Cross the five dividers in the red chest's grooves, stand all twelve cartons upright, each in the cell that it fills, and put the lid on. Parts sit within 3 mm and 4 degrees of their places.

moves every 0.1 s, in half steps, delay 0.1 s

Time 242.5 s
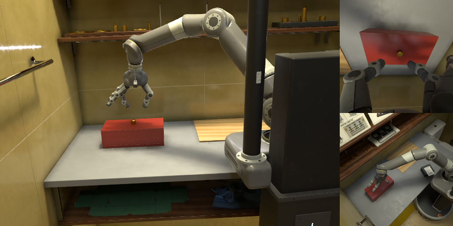C518 R454597600493598518400493494060t500457676i530624657m500540678r470624657e544508542

hold
hold
hold
hold
hold
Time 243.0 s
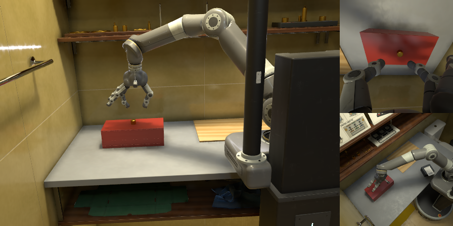C518 R454597600493598518400494494060t500457676i530624657m500540678r470625657e544508542

hold
hold
hold
hold
hold
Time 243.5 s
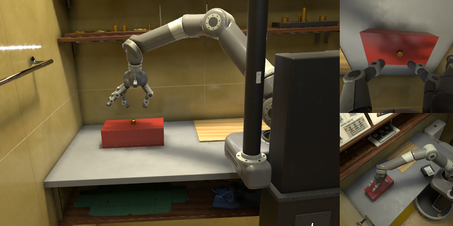C518 R454597600493598518400494494060t500457676i530624657m500540678r470625657e544508542

hold
hold
hold
hold
hold
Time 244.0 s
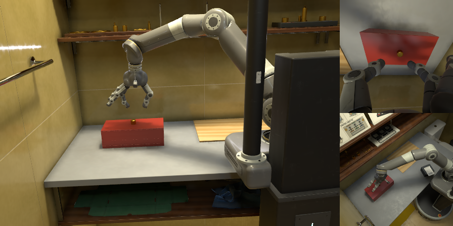C518 R454597600493598518400494494060t500457676i530624657m500540678r470625657e544508542

done
